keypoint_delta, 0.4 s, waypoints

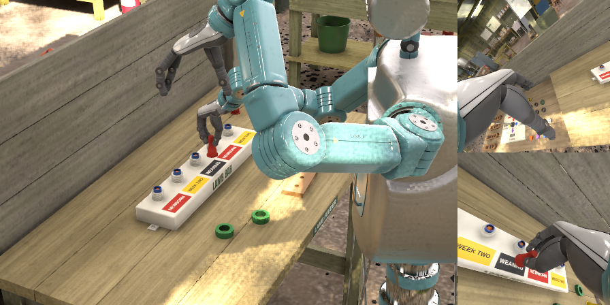R -72 953 1794, 0 100 0, -72 0 69, 13, tips 16 32 124, 24 59 125, 6 60 125. L -74 557 1254, 0 100 0, 99 0 -16, 96, tips 15 12 123, 21 -106 124, 4 -106 125. Base. Camera 1087, -1 48 87, 100 2 0

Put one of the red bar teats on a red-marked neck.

R402484392500499511496499487t500501500i500499499m500499500 L500500500 B500500500
